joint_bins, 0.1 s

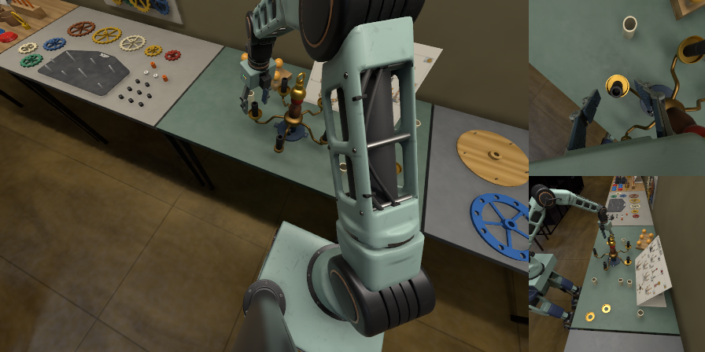R joints -41 43 1 81 3 47 -20, 480 429 139, 8 15 -99, 87 -49 0, 78. Torso joints 368. Base. Camera -24 160 683, 40 18 -90, 42 -91 0

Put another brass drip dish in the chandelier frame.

125 123 125 122 128 140 138 143 128 128 128 128
